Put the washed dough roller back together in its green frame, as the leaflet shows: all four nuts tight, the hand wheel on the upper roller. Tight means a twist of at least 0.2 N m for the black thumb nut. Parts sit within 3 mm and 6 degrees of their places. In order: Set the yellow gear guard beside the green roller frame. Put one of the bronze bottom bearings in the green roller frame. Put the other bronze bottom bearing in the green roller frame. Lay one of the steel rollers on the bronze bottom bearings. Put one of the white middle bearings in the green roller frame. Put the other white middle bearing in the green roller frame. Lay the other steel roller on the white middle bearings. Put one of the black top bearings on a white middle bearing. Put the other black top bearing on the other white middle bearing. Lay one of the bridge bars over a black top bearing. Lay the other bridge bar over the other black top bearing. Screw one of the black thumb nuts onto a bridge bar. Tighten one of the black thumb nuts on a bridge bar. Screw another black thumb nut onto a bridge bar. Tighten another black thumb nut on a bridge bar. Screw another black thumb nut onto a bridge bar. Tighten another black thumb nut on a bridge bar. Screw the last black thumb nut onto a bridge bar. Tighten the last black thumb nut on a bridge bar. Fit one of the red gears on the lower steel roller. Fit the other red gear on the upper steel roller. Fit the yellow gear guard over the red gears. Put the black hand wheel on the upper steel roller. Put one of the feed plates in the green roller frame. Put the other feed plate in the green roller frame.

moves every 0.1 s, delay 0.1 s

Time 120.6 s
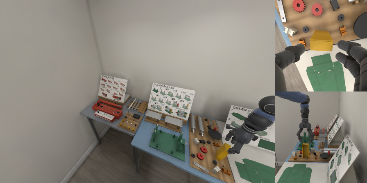C534 R655661326500600500564500577069t500453676i515545678m485545678e692541232

R499517499e500506503
R498512499e500503502
R498505499e500504501
Re500503500
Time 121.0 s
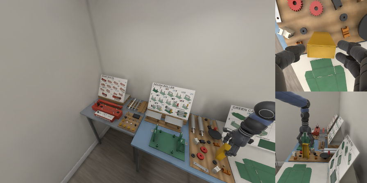C534 R655670326500600500564500577069t500453676i515545678m485545678e692544233

hold
hold
Rt500504500i500496500m500496500
Rt500505500i500495500m500495500
Rt500505500i500495500m500495500
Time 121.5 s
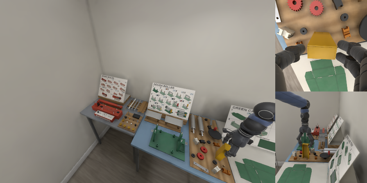C534 R655670326501600500564500577068t500454676i515545678m485545678e692544233

Rt500505500i500495500m500495500
Rt500505500i500495500m500495500
Rt500505500i500495500m500495500
Rt500501500i500499500m500499500
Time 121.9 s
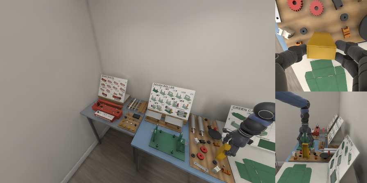C534 R655670326501600500564500577055t500460677i515538678m485538678e692544233

Rt500508498i500494499m500494499
Rt500517496i500487497m500487497
Rt500523493i500482495m500482495
Rm500483496
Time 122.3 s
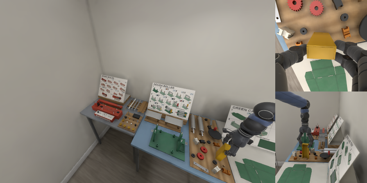C534 R655670326501600500564500577052t500462676i515537678m485537678e692544233

Rt500523494i500482496m500482496
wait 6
R498497500
R498490500
R499481500
R499477499
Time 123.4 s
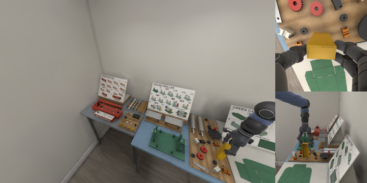C534 R655666326500600500564500577052t500463676i515537678m485537678e692543232

R499478499
R499487500
R499495500
hold
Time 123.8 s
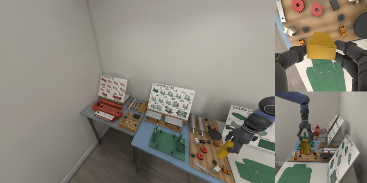C534 R655661326500600500564500577052t500463676i515537678m485537678e692541231

hold
R498485499
R498471499500499499500
R498458500e499484494
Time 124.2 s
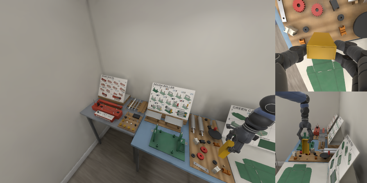C534 R655657326501600500564499577052t500463676i515537678m485537678e692540231

R498451500e498479494
R498445501e497477494
R498446501e497481495
R495446503499498500500e496479498
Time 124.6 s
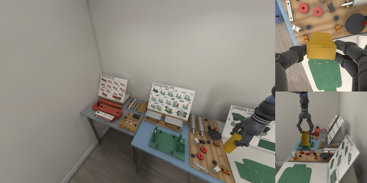C534 R655634326501600501564499577051t500463676i515537678m485537678e691530227

R490447506499495500500e492470505
R482450512499490500500e489464512
R474456517499484500500e486463520
R465466522499479500500e480456527
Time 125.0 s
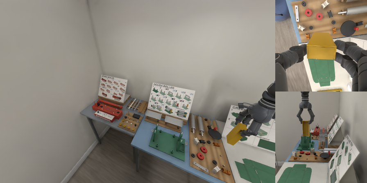C534 R649615330501600501555499584051t500463676i515537678m485537678e688519229

R460476526499476500500e474450532
R457485528500474500500e475461535
R456493528500473501500e480479537
R455497528500472501500e482489539
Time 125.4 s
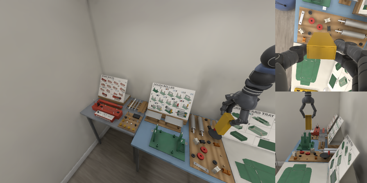C534 R633607341501600500521500598051t500463676i515537678m485537678e678500243

R455499529500472501500e481492540
R455499529500472501500e479493540
R455499529500472501500e478494539
R454498529501472501500e476494538
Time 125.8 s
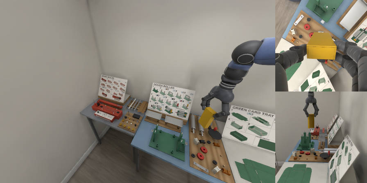C534 R614607354501600499479501598051t500463676i515537678m485537678e667494261

R455498529501473501500e474494538
R455499529500472501500e472495538
R455500529500472501500e469496539
R456505528500473501500e470499537
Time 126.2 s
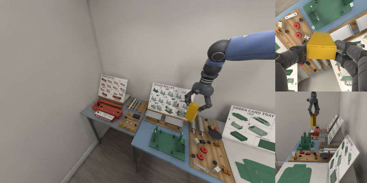C534 R593607368500600498436501577051t500463676i515537678m485537678e651489282

R458511527501474500500e470503537
R462520524501477500500e478515536
R467527520501480501500e483523534
R476535514500486501500e488525528
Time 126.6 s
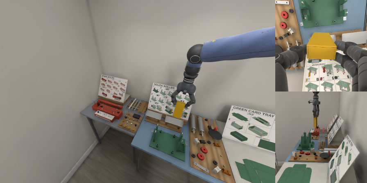C534 R578614378500600498415501553051t500463676i515537678m485537678e642491295

R483541509501490500500e491526525
R490543506501494500500e497528520
R494543502501497500500e500528516
R497544499e503530513
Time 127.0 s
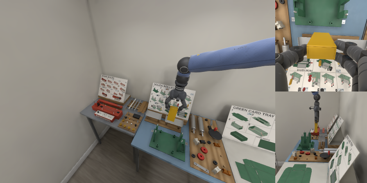C534 R572634382500600498408501540051t500463676i515537678m485537678e636504307

R499542498e504529511
R499542499e503529511
R499542499e502530511
R499542499e501531511
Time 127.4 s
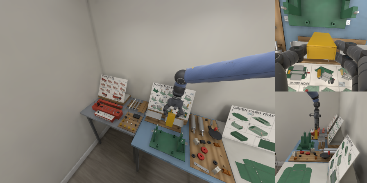C534 R572653382500600498408501540051t500463676i515537678m485537678e637516312

R499541499e501530510
R499535499e500527509
R498527498e501521506
R498518499e499515505
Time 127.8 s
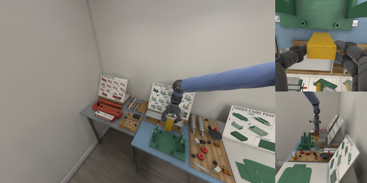C534 R572668381500600498408501540051t500463676i515537678m485537678e636525315

R499510499e501510502
R499504499e501506501
hold
hold
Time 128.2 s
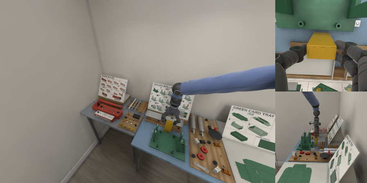C534 R572672381500600498408501540051t500463676i515537678m485537678e636528317

R499501500
Rt500517495i500486497m500486497
Rt500506499i500495499m500495499
Rt500499500i500501500m500501500
Rt500498500i500502500m500502500
Rt500497500i500503500m500503500
hold
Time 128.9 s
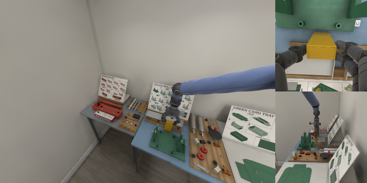C534 R572673382500600498408501540056t500460676i515539678m485539678e636529317

Ri500502500m500502500
Rt500499500
Rt500499500
hold
R499497500
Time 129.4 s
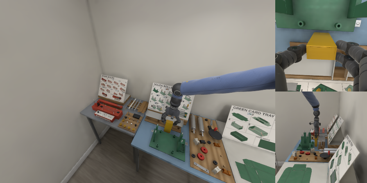C534 R572673381500600498408501540060t500458676i515541678m485541678e636529317

R499487500
R500475498
R504469493500503500500e509483488
R510470487500507500500e515484483
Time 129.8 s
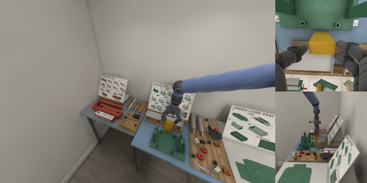C534 R573664380500600499409501542060t500458676i515541678m485541678e638523313

R522482476500514500500e525491476
R532495466499520500500e535500469
R537502461499522500500e540508465
R537502461499522500500e539509463
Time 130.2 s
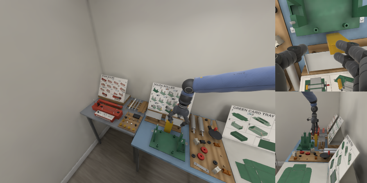C534 R584660370500600499420500561060t500458676i515541678m485541678e648520305

R536503460499522500500e537508461
R535503461500522500500e535508459
R535501461500522499500e533509458
R536501461499522499500e531509457
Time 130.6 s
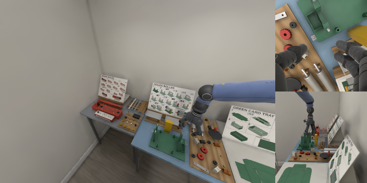C534 R600662353499600500445500583060t500458676i515541678m485541678e664523287

R537502461499522500500e530507453
R537502462500522500500e528507451
R536502461500523499500e526510451
R536502461499523499500e524510450
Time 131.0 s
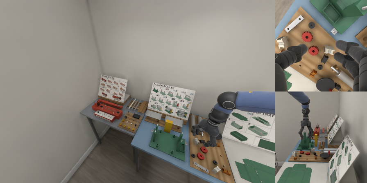C534 R618663335499600500480500598060t500458676i515541678m485541678e680527261

R536502462499522499500e521511450
R537502461499522499500e520511446
R536502461500521499500e517511445
R535504462500521499500e516515443
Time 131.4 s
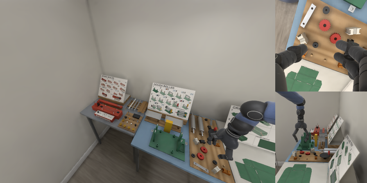C534 R635665318500600500513500599060t500458676i515541678m485541678e689531238

R534510464500521499500e515529443
R531519467499519499500e512533451
R524530475499515499500e507527470
R515536484500510499500
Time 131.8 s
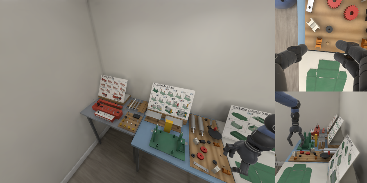C534 R648674306500600500540500592060t500458676i515541678m485541678e694542219

R506533491500505499500e503523492
R502524496e502524495
R500512498
hold
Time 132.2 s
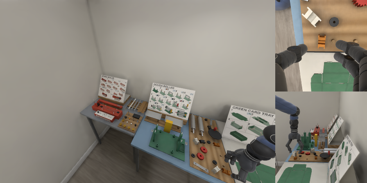C534 R651685303500600499544500590060t500458676i515541678m485541678e694550218

hold
hold
Rt500504500i500496500m500496500
Rt500511500i500488500m500489500
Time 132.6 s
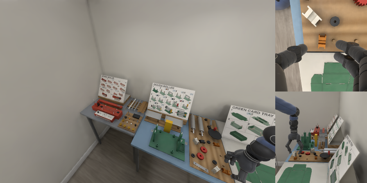C534 R651685303501600500544500590060t500458676i515541678m485541678e695551217

Rt500511500m500489500
Rt500511500i500489500m500489500
Rt500504499i500497499m500497499
Rt500502500i500498500m500498500
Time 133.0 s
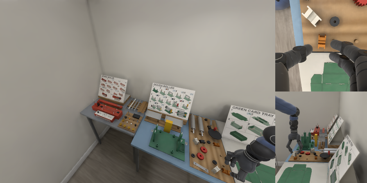C534 R651685303501600500544500590035t500471676i515528678m485529678e695551217

Rt500504500i500497500m500497500
Rt500512497i500491498m500491498
Rt500500501i500499500m500500501
Rt500506498i500494499m500495499
Rt500495502i500503502m500502502
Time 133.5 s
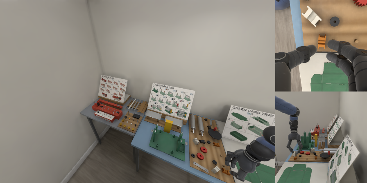C534 R651685303501600500544500590022t500478675i515523677m485523677e695551217

Rt500496501m500501501
hold
Rm500501500
R498500499
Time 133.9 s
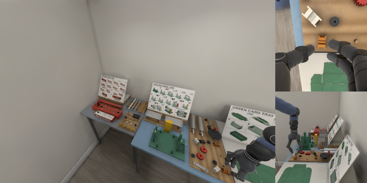C534 R651685303501600500544500590028t500474676i515525678m485525678e695551217

R498508499e501511497
R499517499e501521497
R499522499
R499522499
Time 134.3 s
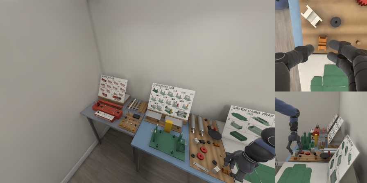C534 R651689303501600500544500590029t500473676i515525678m485525678e695555217

R498517500
R498512500
R499505499
hold
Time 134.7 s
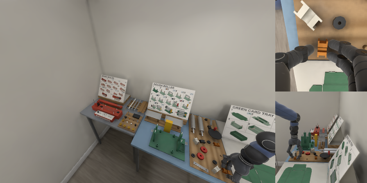C534 R651698303501600499544500590029t500473676i515525678m485525678e695559220

hold
hold
Rt500503501i500495500m500496500
R498499500500501500500t500504501i500494500m500495500
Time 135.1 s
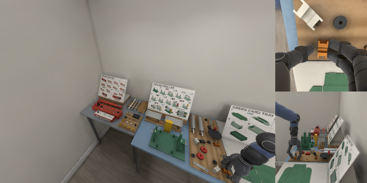C534 R651698303501600500544500590028t500474677i515525679m485525678e695559219

Rt500505500i500494500m500495500
Rt500506500i500494500m500495500
R499498499t500506500i500494500m500495500
Rt500501499i500498499m500499499
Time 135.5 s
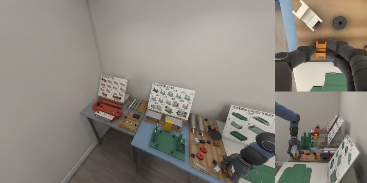C534 R651698303500600500545500589018t500479677i515519679m485520678e695559219

Rt500508497i500493497m500494498
Rt500515493i500488494m500489495
Rt500520491i500485494m500485494
hold
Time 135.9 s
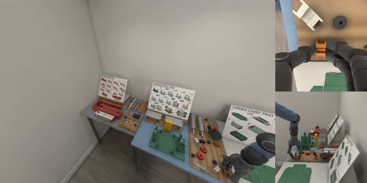C534 R651698302500600500545500589015t500480676i515518678m485519678e695559219

Ri500485494
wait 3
R499497500
R499489500
R499481500
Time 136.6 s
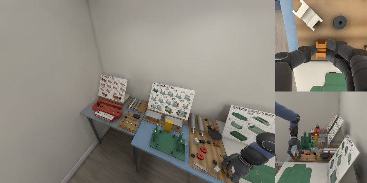C534 R651696303500600500545500589015t500480676i515518678m485519678e695559219

R499478499
R498479499e500491495
R498486500
hold
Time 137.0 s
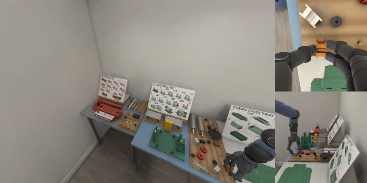C534 R651689303500600500545500589015t500480676i515518678m485519678e695555217

hold
hold
hold
R499484499
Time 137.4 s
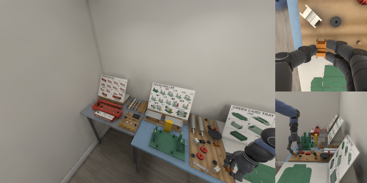C534 R651689303500600500545500589015t500480676i515518678m485519678e695555217

R498469500500499500500
R495457502500498500500
R491450504500497500500e499480496
R483449509499494500500
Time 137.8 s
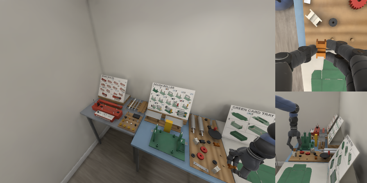C534 R650675303500600501543499590015t500480676i515518678m485519678e695552214

R474453514499490500500
R465464519499486500500
R458473523499483500500e494482541
R453485525500481500500e491486549
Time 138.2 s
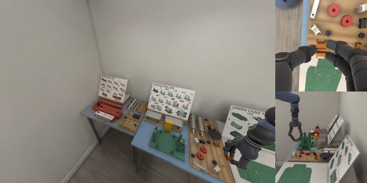C534 R636657311500600500524500597015t500480676i515518678m485519678e693541226

R451492526500480500500e488482553
R450496526500480500500e483477557
R451497526500481500500e481483556
R451498526500481501500e481492552
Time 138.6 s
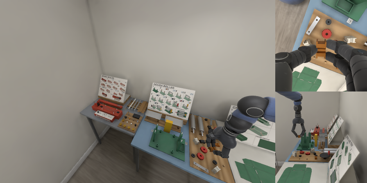C534 R615655322501600500495500600015t500480676i515518678m485519678e685532251

R451499526500480501500e480496550
R451499526501480501500e477497549
R451498526501480501500e474496548
R451498526501480501500
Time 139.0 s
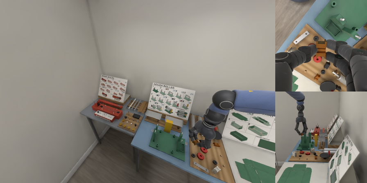C534 R594655334500600500465500594015t500480676i515518678m485519678e674529275

R451498526501480500500
R451498526500480500500e468500546
R451498526500480501500e466499543
R452499526501481501500e466498539
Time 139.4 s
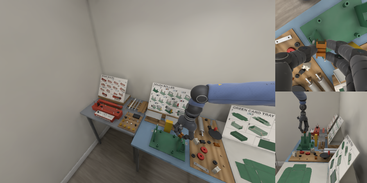C534 R574655345500600500439500579015t500480676i515518678m485519678e660528295

R452499526501480501500
R451498526501480501500
R451499526501480501500e461502535
R452502525501481500500e461500533
